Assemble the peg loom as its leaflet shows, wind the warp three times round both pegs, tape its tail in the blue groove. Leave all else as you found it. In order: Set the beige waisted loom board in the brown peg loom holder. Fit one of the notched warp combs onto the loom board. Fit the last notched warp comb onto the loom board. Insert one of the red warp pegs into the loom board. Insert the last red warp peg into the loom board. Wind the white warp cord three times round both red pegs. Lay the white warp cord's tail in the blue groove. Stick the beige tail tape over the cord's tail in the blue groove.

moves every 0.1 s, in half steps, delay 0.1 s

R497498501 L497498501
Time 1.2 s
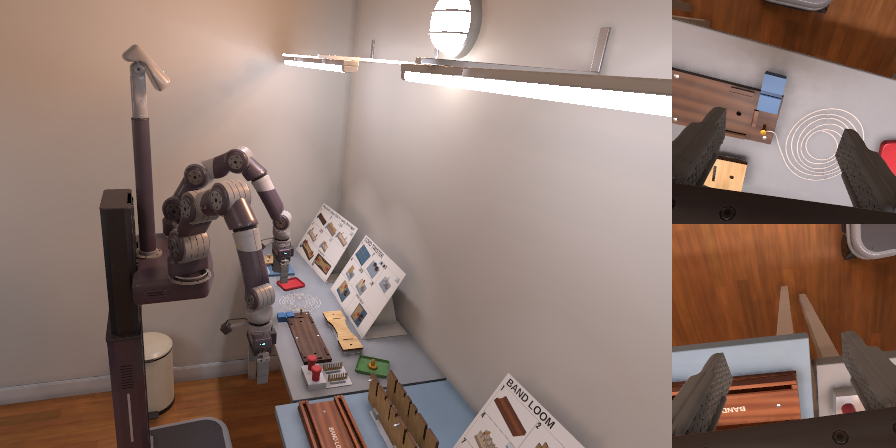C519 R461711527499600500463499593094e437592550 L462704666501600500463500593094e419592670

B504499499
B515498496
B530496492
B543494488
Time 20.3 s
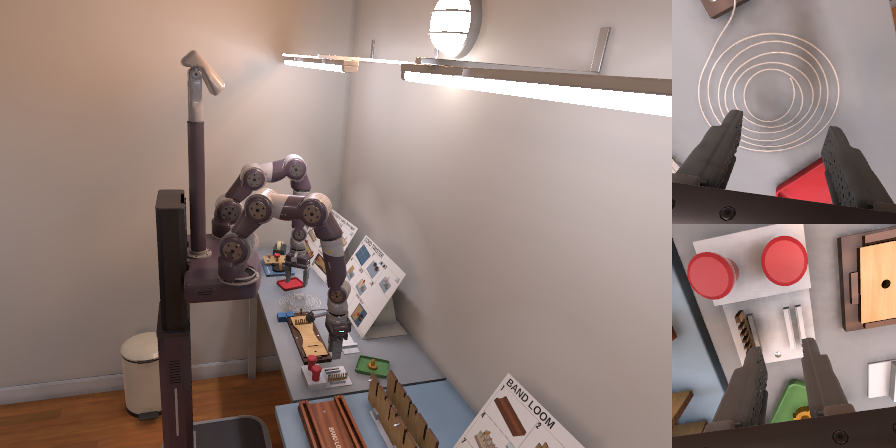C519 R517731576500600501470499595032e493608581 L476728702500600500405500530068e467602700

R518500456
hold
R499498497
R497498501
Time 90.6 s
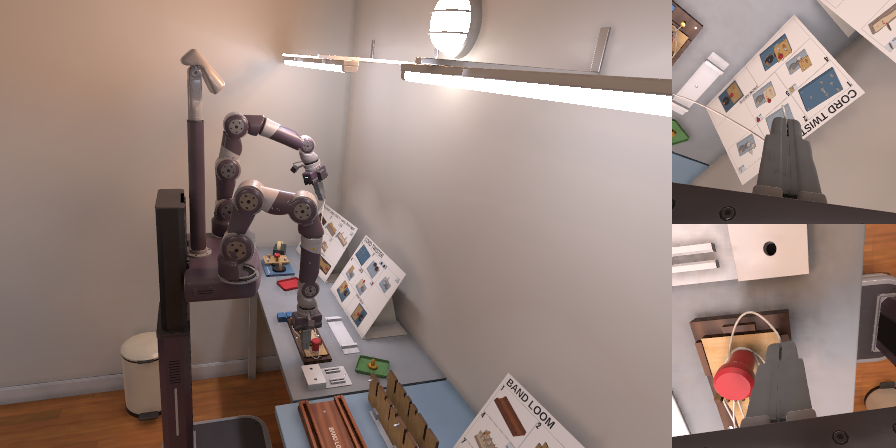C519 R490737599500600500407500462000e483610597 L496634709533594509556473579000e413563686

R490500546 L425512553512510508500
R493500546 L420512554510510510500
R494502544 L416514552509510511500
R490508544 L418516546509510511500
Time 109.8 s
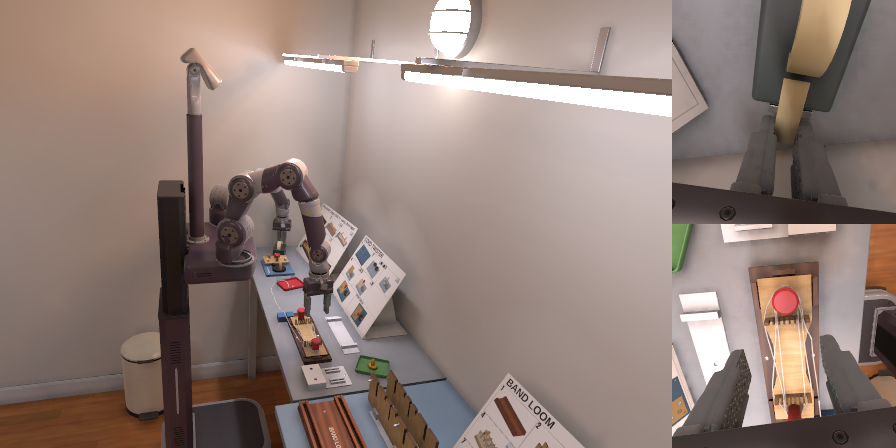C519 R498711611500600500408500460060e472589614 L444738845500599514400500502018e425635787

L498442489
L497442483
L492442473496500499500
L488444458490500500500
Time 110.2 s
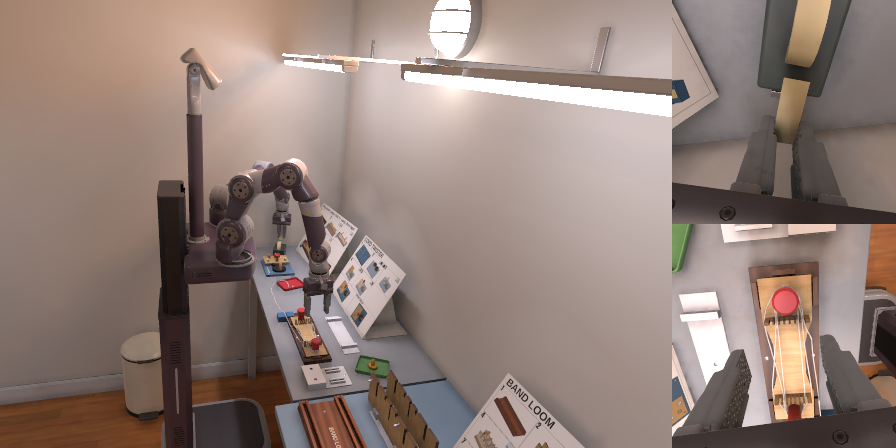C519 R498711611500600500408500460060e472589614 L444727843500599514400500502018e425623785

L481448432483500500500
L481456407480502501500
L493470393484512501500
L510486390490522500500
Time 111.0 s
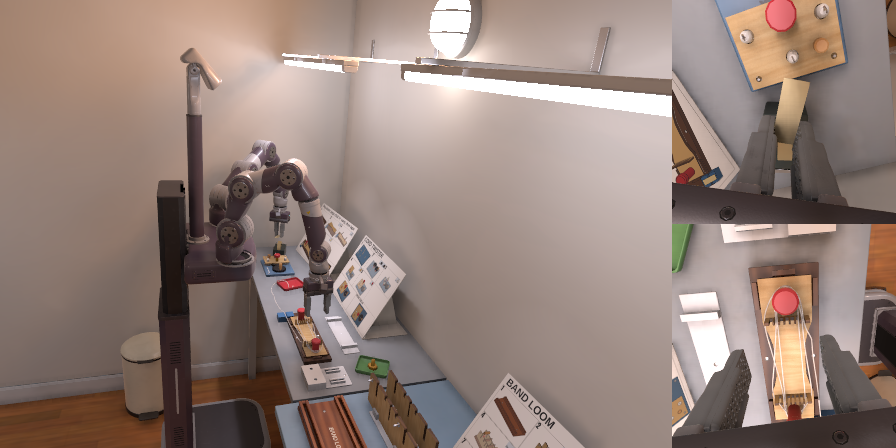C519 R499711611500600500408500460060e472589615 L445717805500600501403500523018e430599771

L525502389500526500500
L527502390500528500500
L528504391498528499500
L527504390497526501500
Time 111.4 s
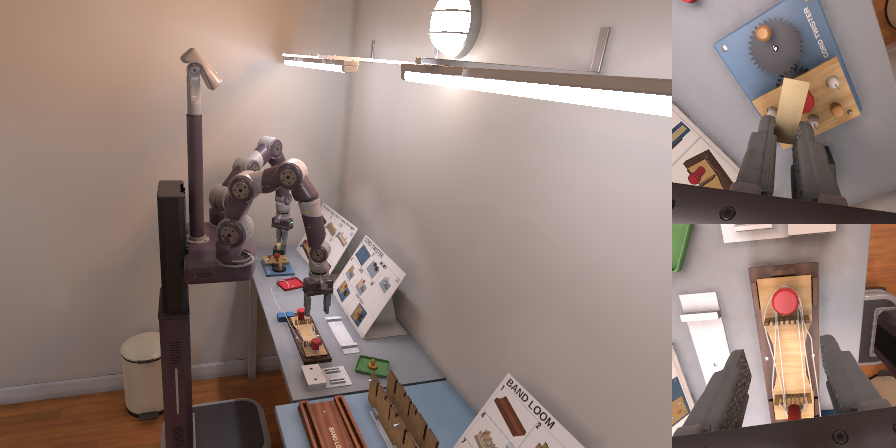C519 R498711611500600500408500460060e472589614 L451718782500600501409499541018e438595761

L527504390497526501500
L527504390498528499500
L527504390498528499500
L526504392500526500500
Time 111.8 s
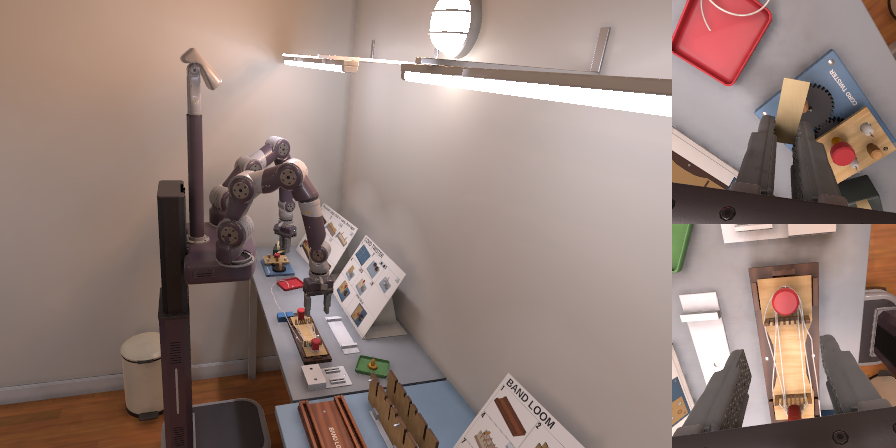C519 R498711611500600500408500460060e472589614 L458719760500600501419500558018e448593749

L527504393500528500500
L528504391500528500500
L527504393502526501500
L526504392502526501500
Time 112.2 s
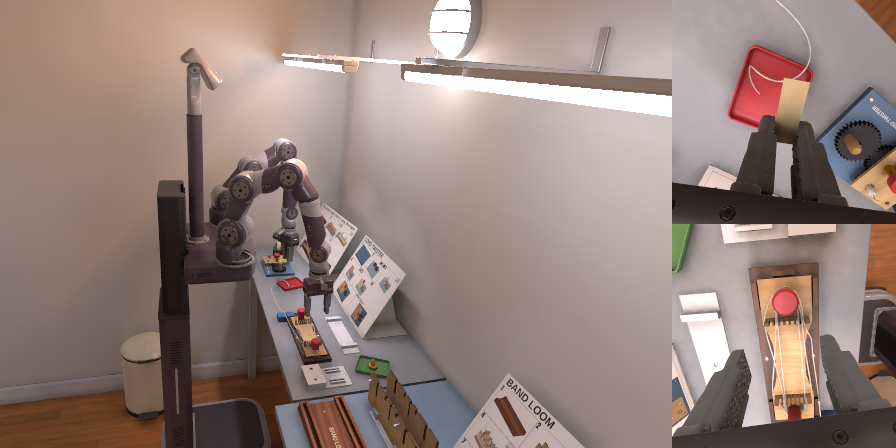C519 R498711610500600500408500460060e472589615 L464720737501600500432500573018e456593731

L529504394500528500500
L532502393500528500500
L533500394500528500500
L532500393500528500500
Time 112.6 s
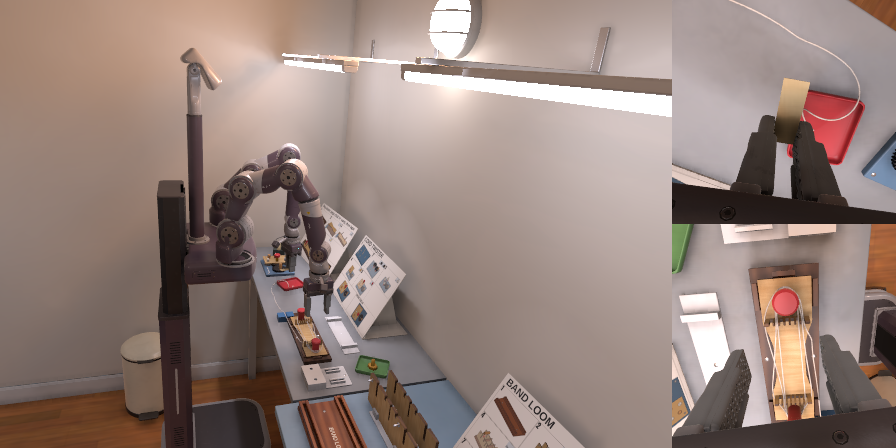C519 R499711610500600500408500460060e472589615 L468721717500600501445500584018e461595716

L533500394500530500500
L531502398502532501500
L520510407500524500500
L508520418498512499500
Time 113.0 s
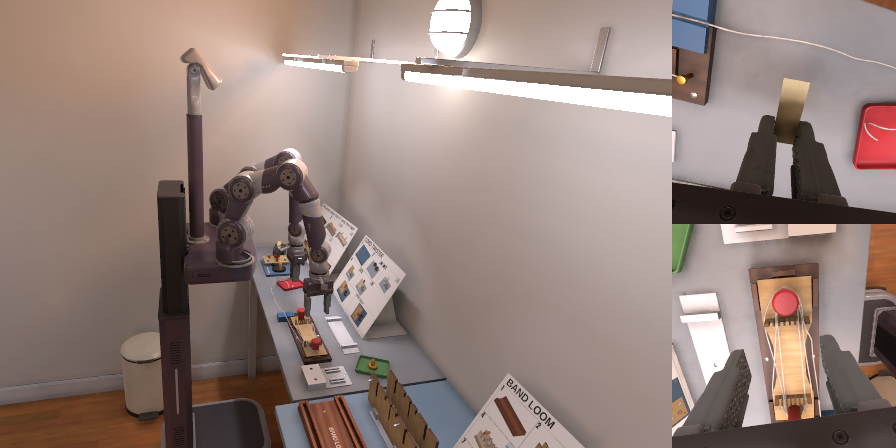C519 R499711610500600500408500460060e472589615 L475722692500600501467499594018e461597694

L501526428498506499500
L497532430
L492538434
L487540438
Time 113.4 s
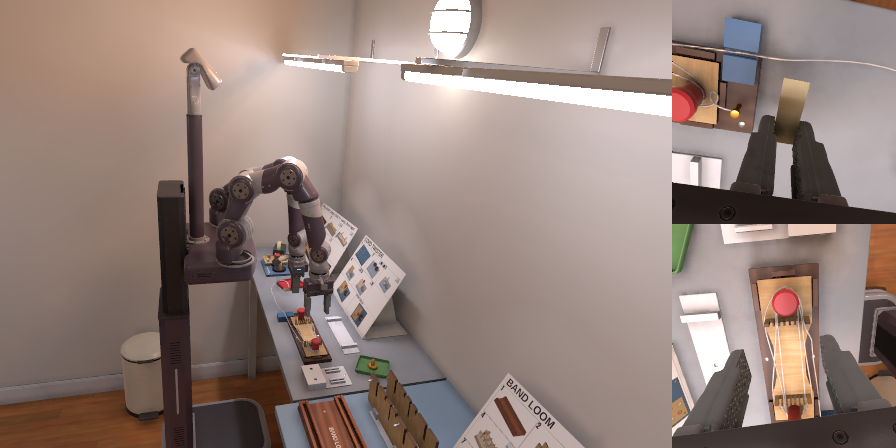C519 R499711610500600500408500460060e472589615 L476728677500600501470499595018e460604682

L485538444
L487532452
L492520473
L497508491
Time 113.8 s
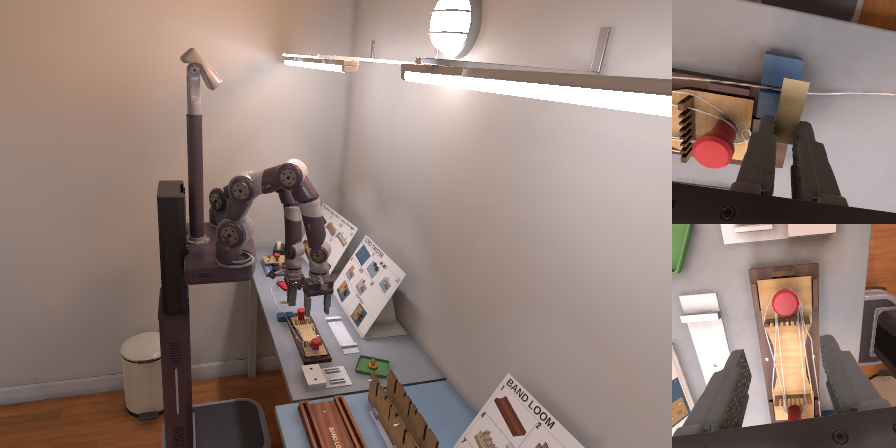C519 R499711610500600500408500460060e472589615 L473735666500600501471499596018e459611674

Le489504502
L497498501
L497500501
L499512502
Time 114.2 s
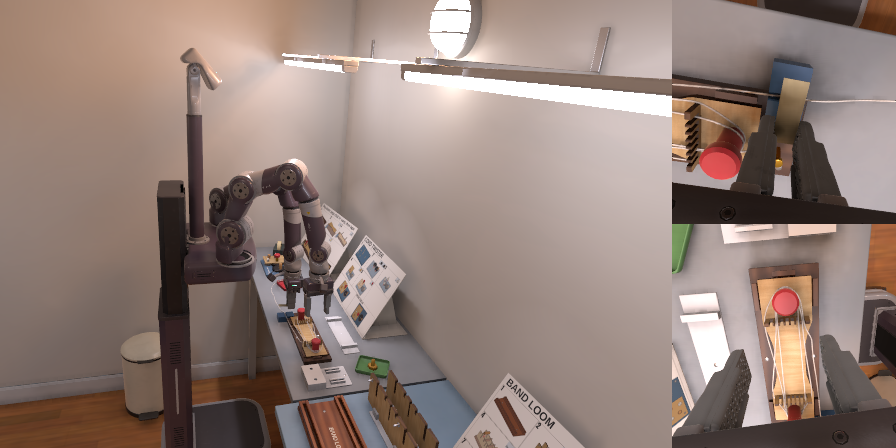C519 R499711610500600500408500460060e472589615 L473736666500600500470500596018e460611674

L501524503498498499500
L501526503
L499522502
L500518500
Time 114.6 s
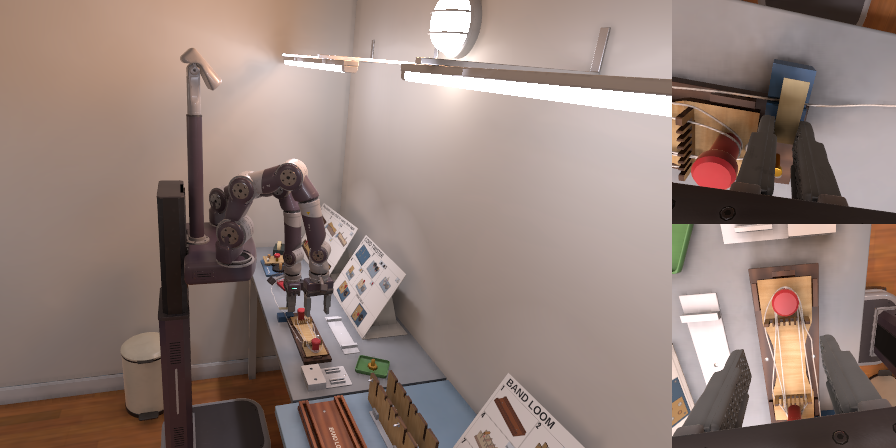C519 R499711610500600500408500460060e472589615 L474741666500600500470500595018e461616673

L497516501
L497508501
L497502501500500500507
hold
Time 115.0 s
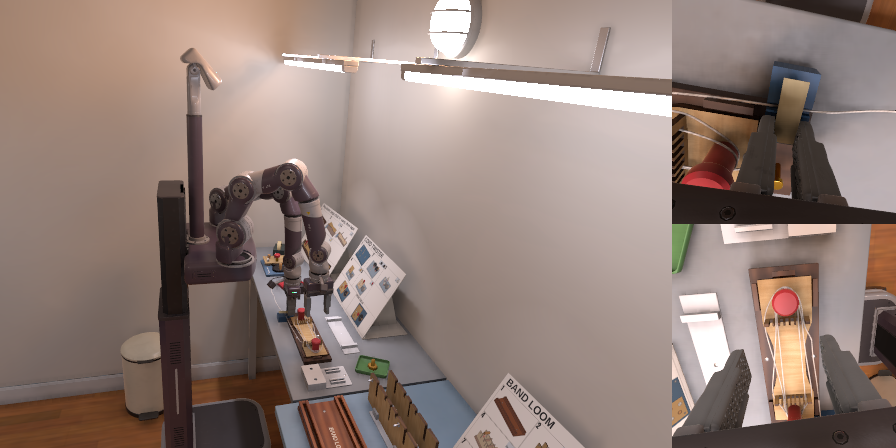C519 R499711610500600500408500460060e472589615 L474744666500600500470500595020e462618673

hold
hold
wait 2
L498498503
L497498505
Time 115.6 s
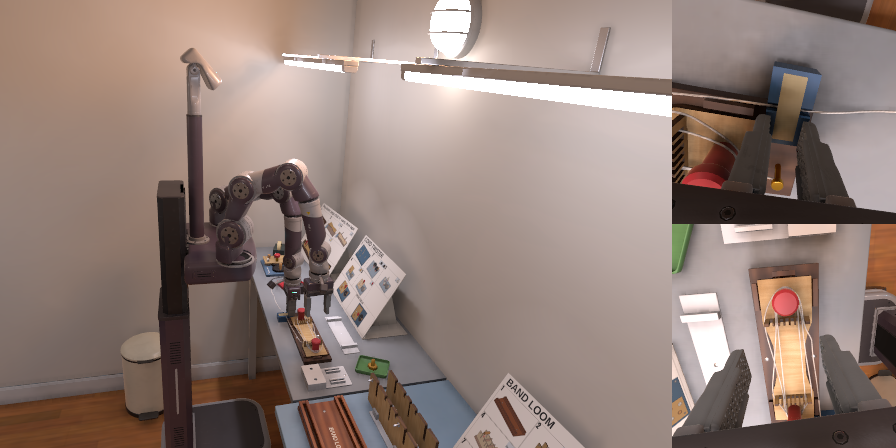C519 R499711610500600500408500460060e472589615 L474744666500600500470500595025e462618673

hold
hold
hold
L496486499
L494474498500500500475
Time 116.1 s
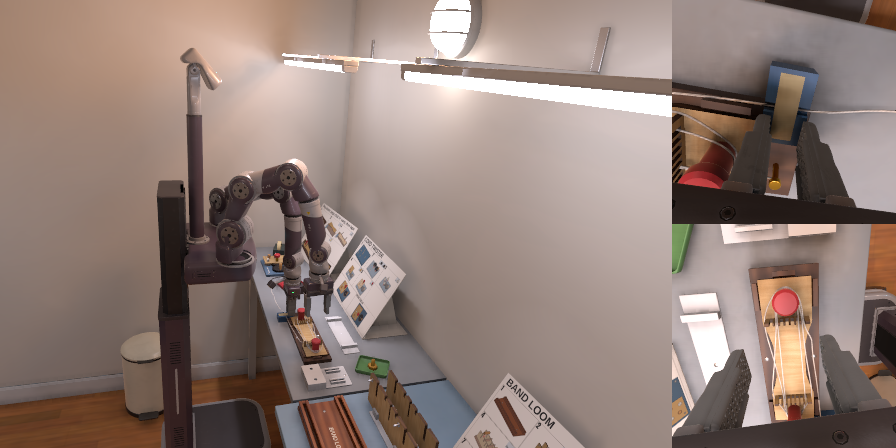C519 R499711610500600500408500460060e472589615 L474743666500600500470500595025e462617673

L496478499
hold
hold
L497500501
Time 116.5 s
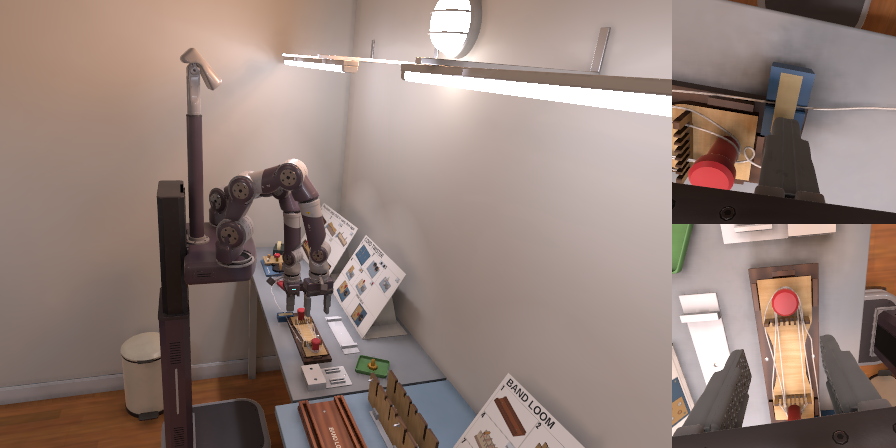C519 R498711610500600500408500460060e472589615 L473740666500600500470500595000e461615673

L497508501
L497516501
L499518502
L498516503
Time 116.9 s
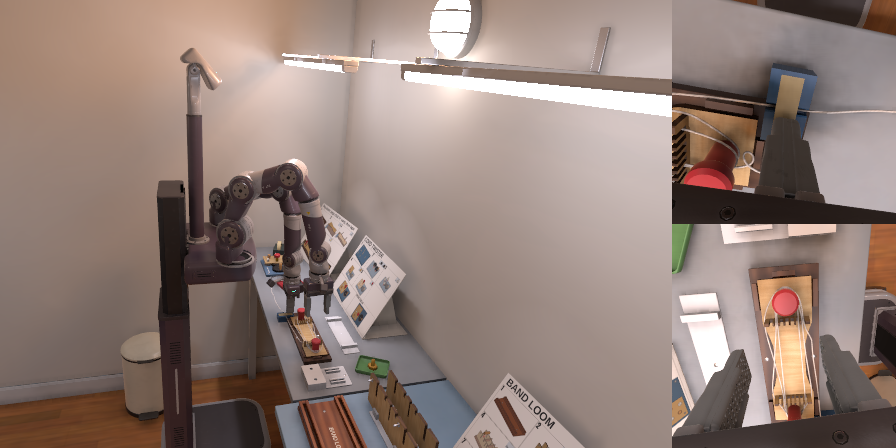C519 R499711610500600500408500460060e472589615 L473743666500600500470500595000e461616673

L497510501
hold
L497502501
hold
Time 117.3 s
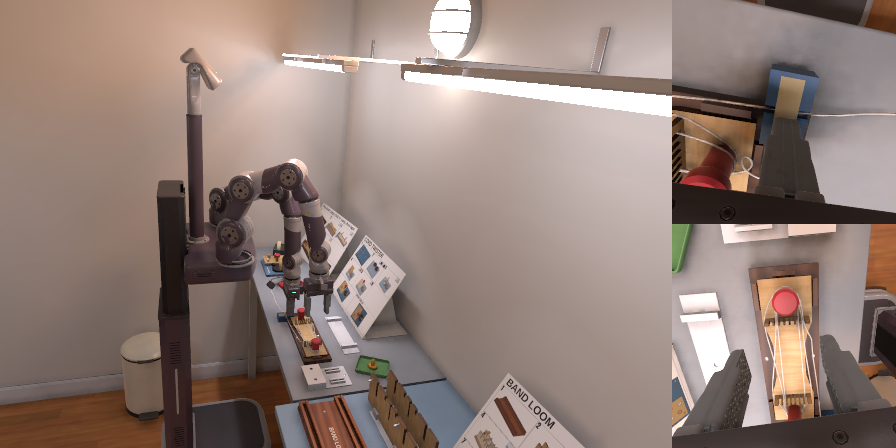C519 R499711610500600500408500460060e472589615 L473744666500600500469500595000e462618672

hold
L497504501
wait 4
L494494501
L490484500
L475482495
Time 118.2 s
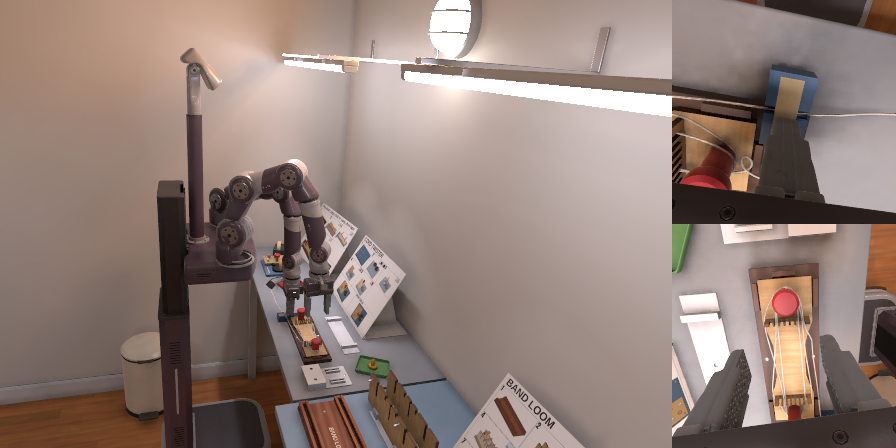C519 R499711610500600500408500460060e472589614 L472743666500600500470500595000e461617672

L462490488
L462500488
L470506491
L483512496
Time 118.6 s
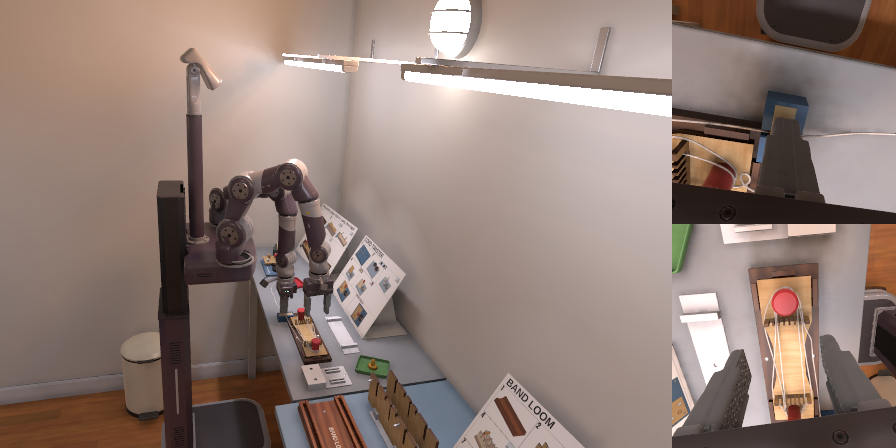C519 R498711610500600500408500460060e472589615 L466742663500600500469500595000e458616668

L493516500
L499510502
hold
hold
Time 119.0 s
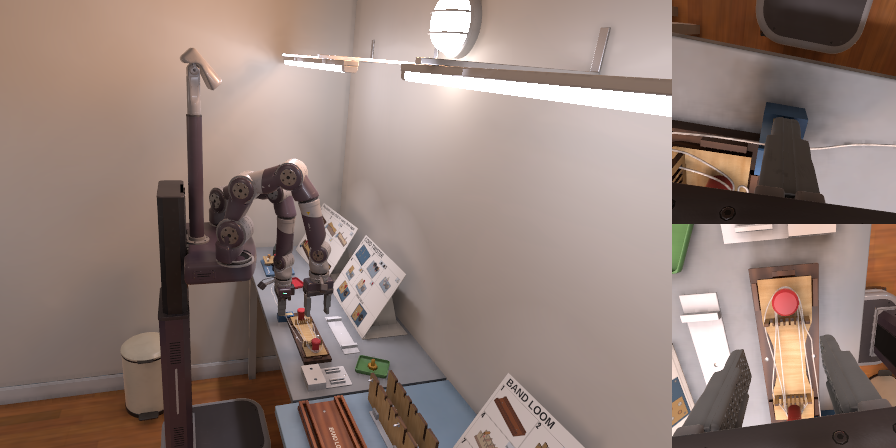C519 R498711610500600500408500460060e472589615 L465744663500600500469500595000e458618668

L499506502500500500500
Le488506507
Le487508508
Le488508507
hold
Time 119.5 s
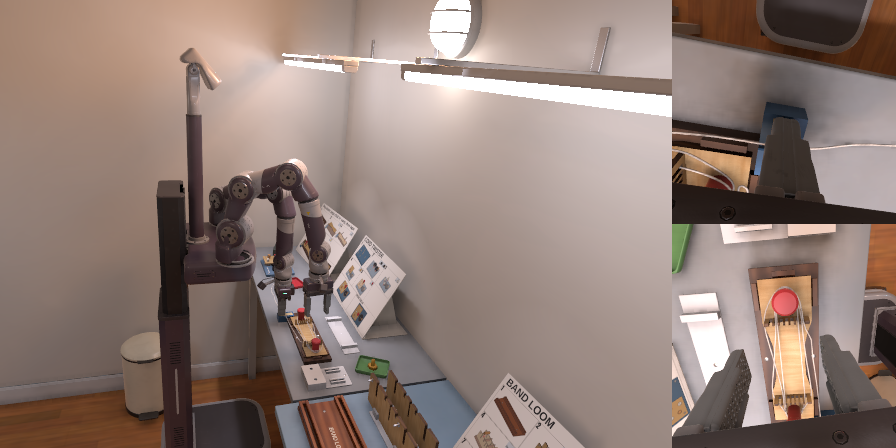C519 R498711610500600500408500460060e472589615 L465744663500600500469500595000e458618668

hold
L499486502
L498466503
L502448508
L505444518500502500540
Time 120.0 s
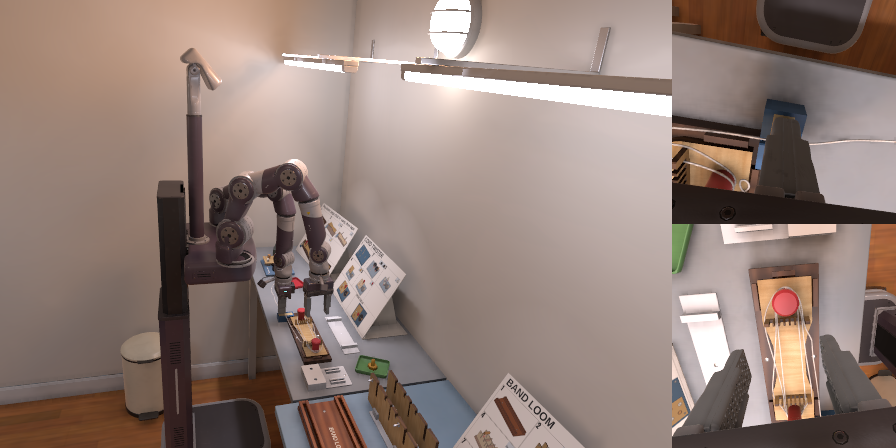C519 R499711610500600500408500460060e472589615 L465740663500600500470500595000e456612670

L511448530500512500540
L517452543500524500540
L524454557500530500533
L529454568500534500500
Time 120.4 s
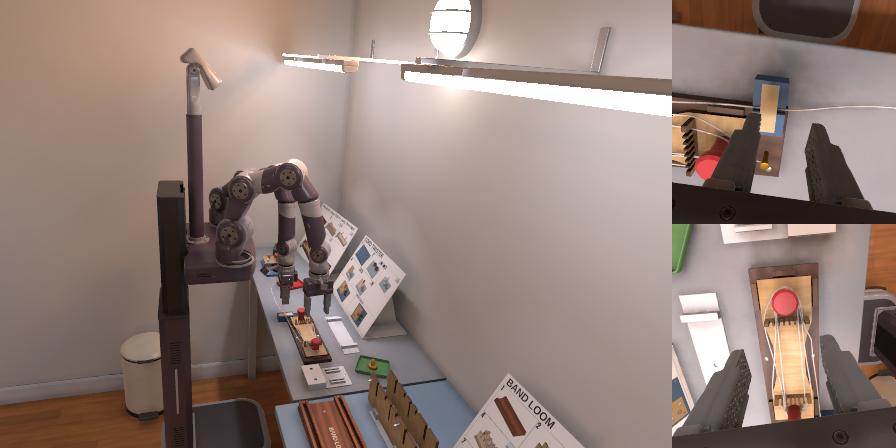C519 R498711610500600500408500460060e472589615 L468729670501600500481500598054e457602679

L530452574502534501500
L530452574502534501500
L525460563500528500500
L519472547500522500500
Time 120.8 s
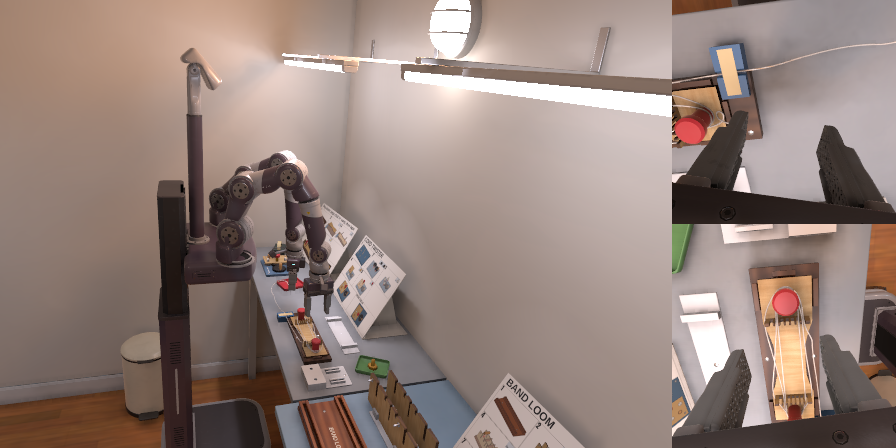C519 R499711610500600500408500460060e472589614 L475719685500600499505500600060e457594693

L509484526
L500494510503504499500
L499498502
hold
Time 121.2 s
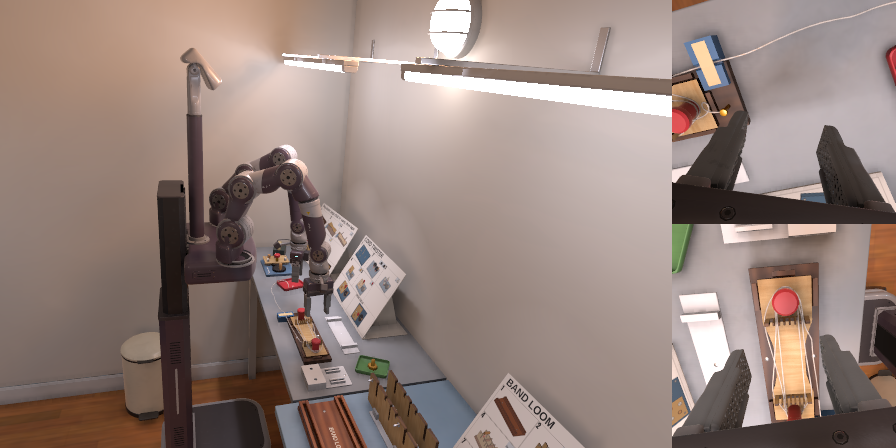C519 R499711610500600500408500460060e472589614 L477716690500600500513500599060e457592695

hold
hold
hold
hold
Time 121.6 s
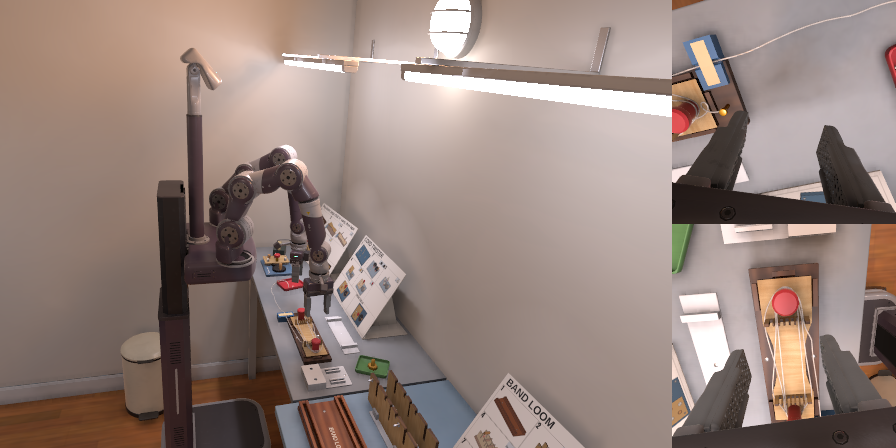C519 R499711610500600500408500460060e472589614 L477716690500600500513500599060e457592695

hold
hold
hold
hold
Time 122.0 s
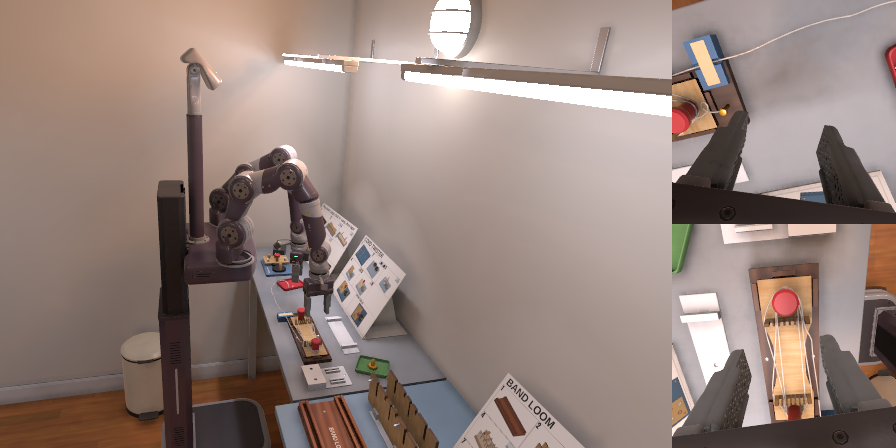C519 R499711610500600500408500460060e472589614 L477716690500600500513500599060e457592695

hold
hold
hold
hold
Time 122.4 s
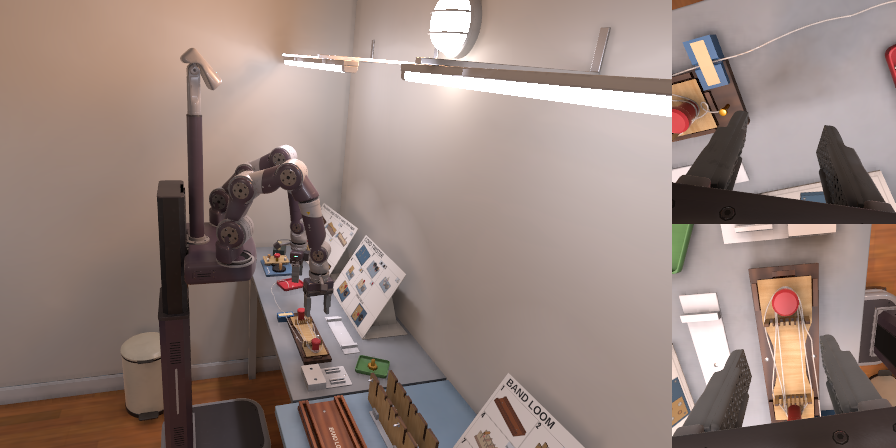C519 R499711610500600500408500460060e472589614 L477716690500600500513500599060e457592695

done
